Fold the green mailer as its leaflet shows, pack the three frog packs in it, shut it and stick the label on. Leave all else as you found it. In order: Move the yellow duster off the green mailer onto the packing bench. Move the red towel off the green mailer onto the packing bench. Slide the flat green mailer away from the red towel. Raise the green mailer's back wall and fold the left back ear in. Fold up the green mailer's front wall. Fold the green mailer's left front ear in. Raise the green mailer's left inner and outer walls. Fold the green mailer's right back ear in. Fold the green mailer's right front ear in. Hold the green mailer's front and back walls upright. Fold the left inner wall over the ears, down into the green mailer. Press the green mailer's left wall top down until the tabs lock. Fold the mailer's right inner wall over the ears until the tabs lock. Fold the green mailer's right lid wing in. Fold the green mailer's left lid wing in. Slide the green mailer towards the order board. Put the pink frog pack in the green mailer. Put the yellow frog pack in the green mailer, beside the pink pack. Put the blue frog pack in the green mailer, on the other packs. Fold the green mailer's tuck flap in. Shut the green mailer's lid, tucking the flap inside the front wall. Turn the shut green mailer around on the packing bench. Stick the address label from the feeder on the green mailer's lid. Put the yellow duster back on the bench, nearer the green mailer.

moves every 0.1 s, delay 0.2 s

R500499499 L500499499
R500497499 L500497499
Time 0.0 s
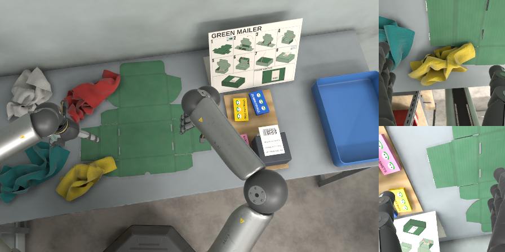C572 R512776341501600499400501502126t500425645i523574647m500574647r477574647e542693273 L400778330499600500600501498126t500576645i523426647m500426647r477426647e351691275

R500493499e498494502 L500493499e502494502
R500486498e499487502 L500486499e501487502
R500480498e499482502 L500480498e501481502
R500475499e497479502 L500476498e502479501
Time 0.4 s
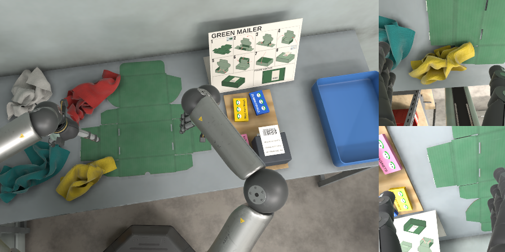C572 R512774341501600499400501502126t500425645i523574647m500574647r477574647e542692273 L400776330499600500600501498126t500576645i523426647m500426647r477426647e351690274

R500472499e496477501 L500472499e503477500
R500475499e497479502 L499475499e502479501
R500479499e498481503 L499479499e502480502
R500480499e498481503 L500480499e502480502
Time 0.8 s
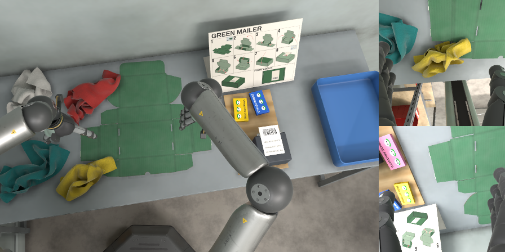C572 R512763341501600499400501502126t500425645i523574647m500574647r477574647e542682273 L400765330499600500600501498126t500576645i523426647m500426647r477426647e352681274

R500479499e498480502 L500479499e502480502
R500477498e497479502 L500477499e502480502
R499478498e498480502 L500478499e502480502
R499479498e498480503 L500479498e502480502
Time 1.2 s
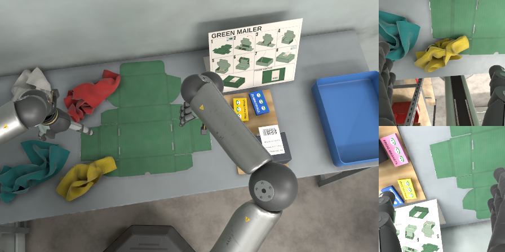C572 R512754341501600499400501502126t500425645i523574647m500574647r477574647e542673273 L400756330499600500600501498126t500576645i523426647m500426647r477426647e352672274

R500479499e498480503 L500479498e502480502
R500478499e498480502 L500478499e502480502
R500480499e498481503 L500480499e502481502
R500484499e499483503 L500484499e501482504
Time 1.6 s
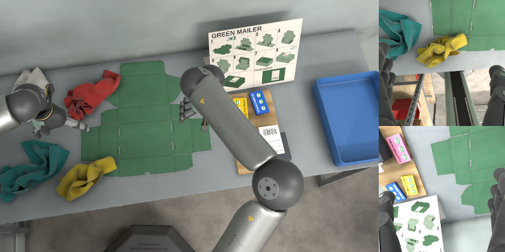C572 R512745341501600499400501502126t500425645i523574647m500574647r477574647e542664273 L400747330499600500600501498126t500576645i523426647m500426647r477426647e351662274

R500491499e500489504 L500491499e501489504
hold
hold
hold
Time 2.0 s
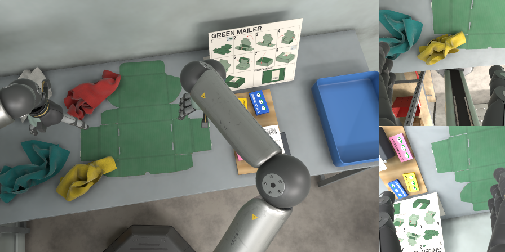C572 R512739341501600499400501502126t500425645i523574647m500574647r477574647e542656274 L400741330499600500600501498126t500576645i523426647m500426647r477426647e351655275

R500498498
hold
B499498501
B497492503
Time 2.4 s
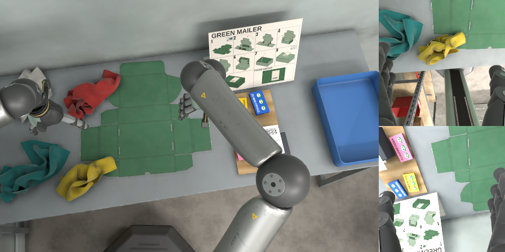C572 R512740341501600499400501502126t500425645i523574647m500574647r477574647e542656273 L400742330499600500600501498126t500576645i523426647m500426647r477426647e351655275

B493482506
B489471509
B485461512
B483453515
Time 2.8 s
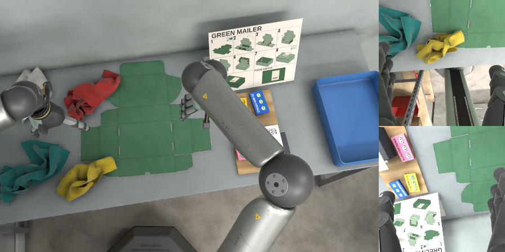C572 R513740341501600499400501501126t500425645i523574647m500574647r477574647e545656273 L401742329500600500600500499126t500576645i523426647m500426647r477426647e354655272

B480447518
B479443519
B478440520
B478438521
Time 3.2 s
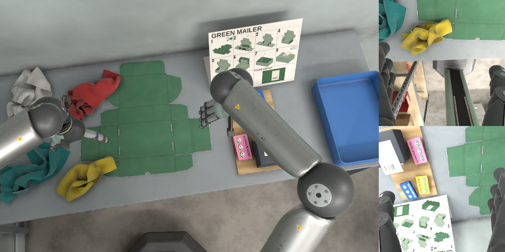C572 R530740335501600499400501496126t500425645i523574647m500574647r477574647e562656269 L419741317499600500600501504126t500576645i523426647m500426647r477426647e371655260

B477438521
B478441519
B479445518
B482450517
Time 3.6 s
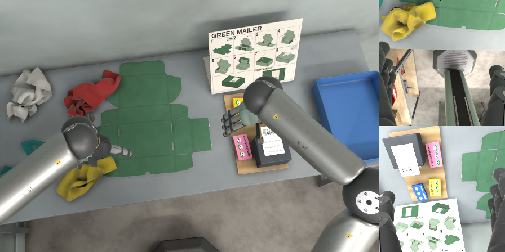C572 R547740330501600499401501489126t500425645i523574647m500574647r477574647e583656267 L438741305499600500599501510126t500576645i523426647m500426647r477426647e393655246

B484457514
B487466511
B491476508
B495486505
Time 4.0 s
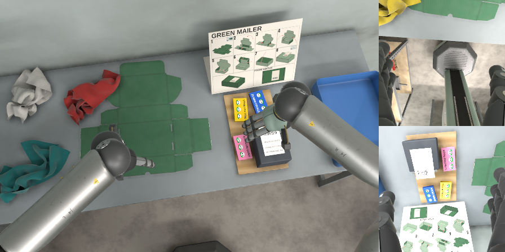C572 R562740326501600499401501485126t500425645i523574647m500574647r477574647e602656265 L454741297499600500599501515126t500576645i523426647m500426647r477426647e413655235

hold
hold
hold
hold
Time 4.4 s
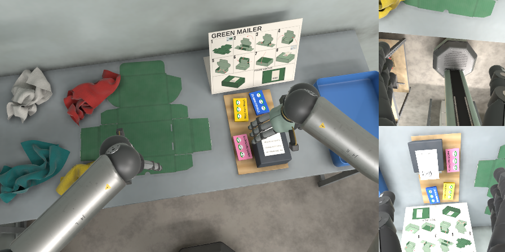C572 R566740326501600499401501484126t500425645i523574647m500574647r477574647e607656265 L458741295499600500599501516126t500576645i523426647m500426647r477426647e419655231

hold
hold
hold
hold
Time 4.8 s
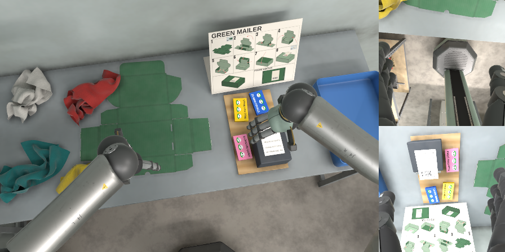C572 R565740326501600499401501484126t500425645i523574647m500574647r477574647e607656265 L457741295499600500599501516126t500576645i523426647m500426647r477426647e419655231

hold
L491506500500492500500
L484512500500484500500
L480514501500482500500
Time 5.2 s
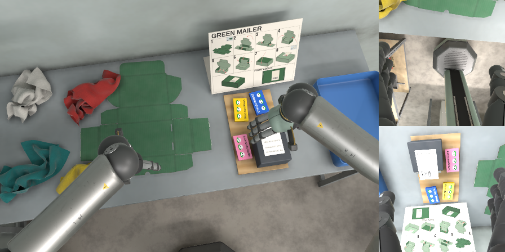C572 R565740326501600499401501484126t500425645i523574647m500574647r477574647e607656265 L457742295499600500598501517126t500576645i523426647m500426647r477426647e419655231

L479514501500482500500
L480515501500481500500
L481514501501481500500
L481514501500482500500
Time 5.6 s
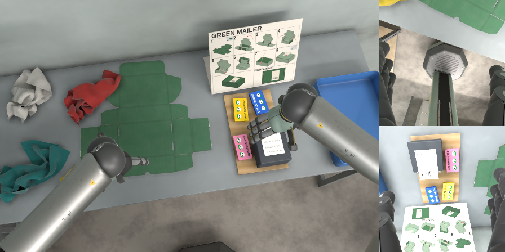C572 R565740326501600499401501484126t500425645i523574647m500574647r477574647e607656265 L448748296500600500590500544126t500576645i523426647m500426647r477426647e414660231

L480514501500482501500
L481515501500482501500
L481514501501481500500
L481514501501481500500
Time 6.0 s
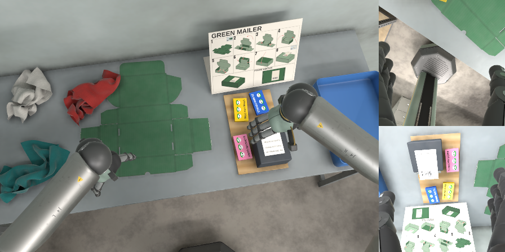C572 R565740326501600499401501484126t500425645i523574647m500574647r477574647e607656265 L439755297499600500574501567126t500576645i523426647m500426647r477426647e409665231

L481514501500482500500
L481514501500482500500e496509503
L480515502500482500500e496509502
L481514502500482501500
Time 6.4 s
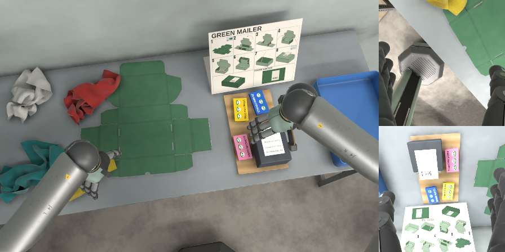C572 R565740326501600499401501484126t500425645i523574647m500574647r477574647e607656265 L432761298500600500556500583126t500576645i523426647m500426647r477426647e405670231

L481514501500481501500
L481514501501481500500
L480515500501482500500
L481517501500482500500
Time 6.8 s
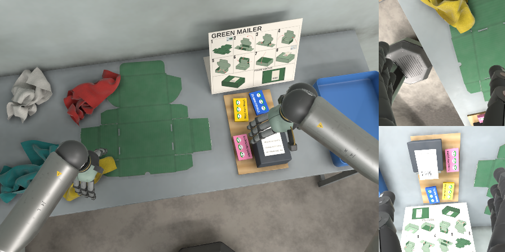C572 R565740326501600499401501484126t500425645i523574647m500574647r477574647e607656265 L422768299500600500527501596126t500576645i523426647m500426647r477426647e403674231

L481519501500482500500
L482521501500482501500
L482521501500482501500
L482520501500483500500
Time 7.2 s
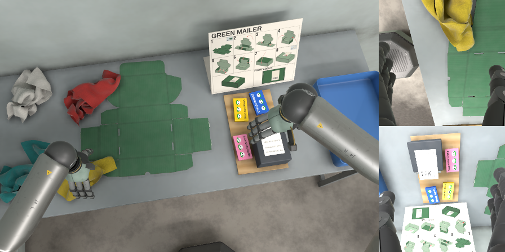C572 R565739326501600499401501484126t500425645i523574647m500574647r477574647e607656265 L415775300500600500503500600126t500576645i523426647m500426647r477426647e400680231

L482520501501483500500
L481521501501482500500e496521504
L481521501500482500500e498520505
L482520501500482501500e500516505
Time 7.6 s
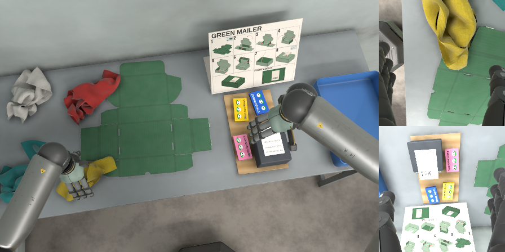C572 R565740326501600499401501484126t500425645i523574647m500574647r477574647e607656265 L405786301500600500473500596126t500576645i523426647m500426647r477426647e398687232

L484518501501483501500
L490511500501490500500
L497503499500497500500
hold
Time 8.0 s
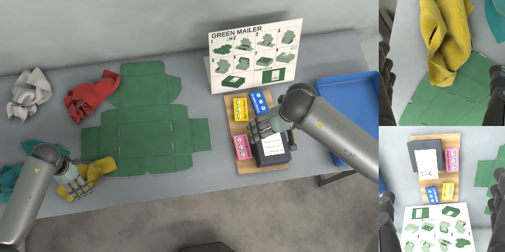C572 R565740326501600499401501484126t500425645i523574647m500574647r477574647e607656265 L398795302500600500450500586126t500576645i523426647m500426647r477426647e397694233

L501499499
hold
L501501499t500498500i500502500m500502500r500502500
L501514500i500501500m500501500r500501500
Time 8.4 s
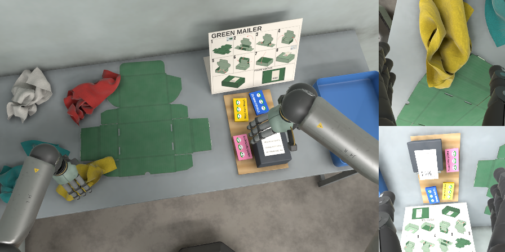C572 R565739326501600499401501484126t500425645i523574647m500574647r477574647e607656265 L397795302500600500449500586126t500576645i523426647m500426647r477426647e397695233

L500529501t500495502i500502501m500502501r500502501e503524509
L499536501t500499500i500501500m500501500r500501500
L499536501t500499500
L500533500t500496502i500502501m500502501r500502501
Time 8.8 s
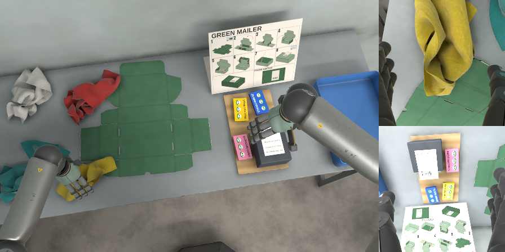C572 R565739326501600499401501484126t500425645i523574647m500574647r477574647e607656265 L397802303500600500449500586126t500573645i523427647m500427647r477427647e397700234

L501529499t500499500i500502500m500502500r500502500
L501517499i500500499m500500499r500500499
Lt500497500i500502500m500502500r500502500
Lt500502499i500500499m500500499r500500499
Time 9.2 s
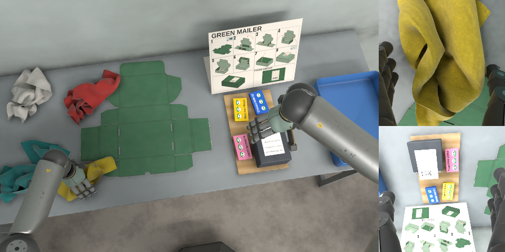C572 R565740326501600499401501484126t500425645i523574647m500574647r477574647e607656265 L397817303500600499449501586123t500571646i523430647m500430647r477430647e399709238

Lt500499499i500503500m500503500r500503500
Lt500496499i500506500m500506500r500506500
Lt500491499i500509500m500509500r500509500
Lt500490500i500510500m500510500r500510500
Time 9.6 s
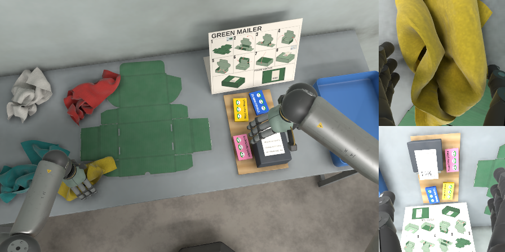C572 R565739326501600499401501484126t500425645i523574647m500574647r477574647e607656265 L397818303500600500449500586120t500570646i523432647m500432647r477432647e399710238

Lt500492500i500511500m500511500r500511500
Lt500493500i500511500m500511500r500511500
Lt500494500i500511500m500511500r500511500
Lt500493500i500511500m500511500r500511500
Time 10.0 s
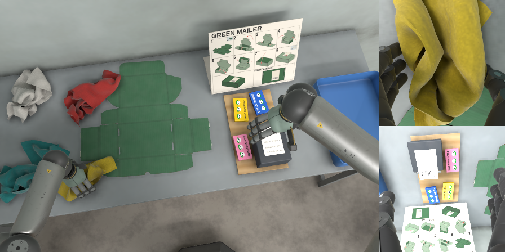C572 R565740326501600499401501484126t500425645i523574647m500574647r477574647e607656265 L397818303500600500449500586099t500560646i523443647m500443647r477443647e399710238

Lt500493500i500511500m500511500r500511500
Lt500491500i500511500m500511500r500511500
Lt500491500i500510500m500510500r500510500
Lt500490500i500505500m500505500r500505500
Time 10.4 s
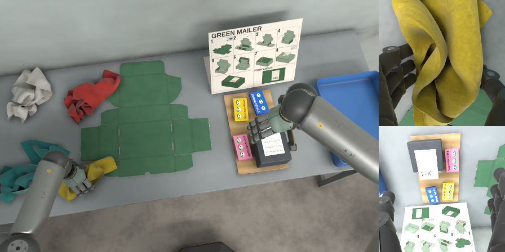C572 R565740326501600499401501484126t500425645i523574647m500574647r477574647e607656265 L397818303500600500449500586076t500552646i523459647m500459647r477459647e399710238

Lt500490500i500504500m500504500r500504500
Lt500490500
Lt500499500i500501500m500501500r500501500
Lt500496499i500505499m500505499r500505499
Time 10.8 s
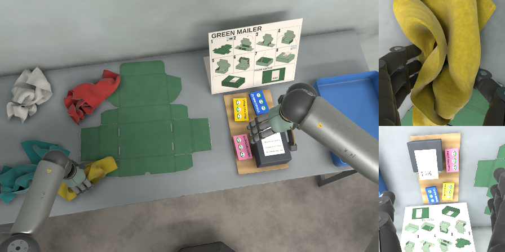C572 R565740326501600499401501484126t500425645i523574647m500574647r477574647e607656265 L397818303500600500449500586058t500542646i523466647m500466647r477466647e399710238

Lt500492498i500508499m500508499r500508499
Lt500489498i500508499m500508499r500508499
Lt500491498i500507499m500507499r500507499
Li500505500m500505500r500505500
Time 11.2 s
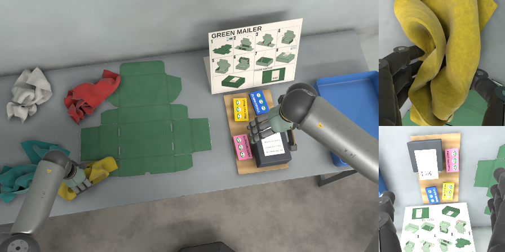C572 R565740326501600499401501484126t500425645i523574647m500574647r477574647e607656265 L397818303500600500449500586049t500537645i523470646m500470646r477470646e399710238

Lt500498500i500504500m500504500r500504500
hold
Lt500501501i500502500
hold
Lt500501501
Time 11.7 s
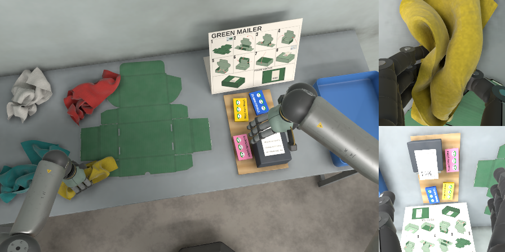C572 R565740326501600499401501484126t500425645i523574647m500574647r477574647e607656265 L397818303500600500449500586034t500529644i523477646m500477646r477478646e399710238

hold
Lr500500501
Lt500501500
hold
Lm500501501
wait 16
L502498498
hold
hold
hold
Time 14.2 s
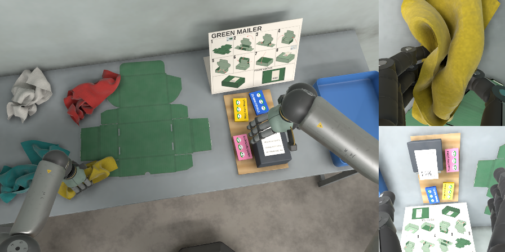C572 R565740326501600499401501484126t500425645i523574647m500574647r477574647e607656265 L397818303500600500449500586035t500532645i523479646m500479647r477478647e399709238

hold
Lt500499500r500501500
Lt500496499i500502500m500502499r500502499
Lt500492499i500504500m500504499r500504499
Lt500489497i500506499m500505498r500506498
Lt500490498m500505499
Lt500492498i500505499m500505499r500505499
Lr500504500
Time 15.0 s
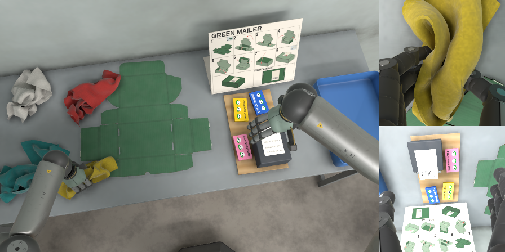C572 R565740326501600499401501484126t500425645i523574647m500574647r477574647e607656265 L397818303500600500449500586024t500524643i523483646m500483645r477483645e399709237

Lt500496500i500504500m500504500r500504500
Lt500496500i500504500m500504500r500504500
Li500504500
Lt500496499i500504499m500504499r500504499
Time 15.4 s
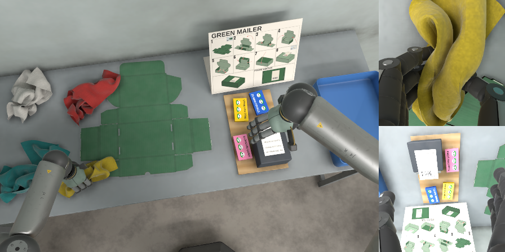C572 R565740326501600499401501484126t500425645i523574647m500574647r477574647e607656265 L397818303500600500449500586014t500518642i523487645m500487645r477487645e399709238

Lt500496499i500504499m500504499
Lr500504500
L500495498t500497500i500503500m500503500
L499489497t500497500
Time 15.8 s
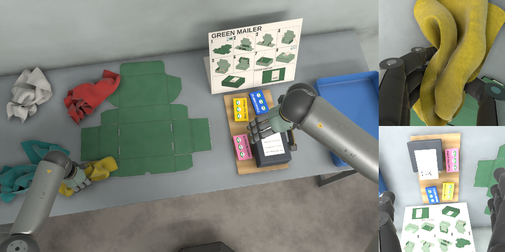C572 R565740326501600499401501484126t500425645i523574647m500574647r477574647e607656265 L397818303500600500449500586007t500515642i523491645m500491645r477491644e399709238

L498483497t500496500i500503500m500503500r500503500
L498482496t500496499m500504499
L496474499t500496499i500503499r500503499
L494462505t500495498i500503499m500505499r500503499
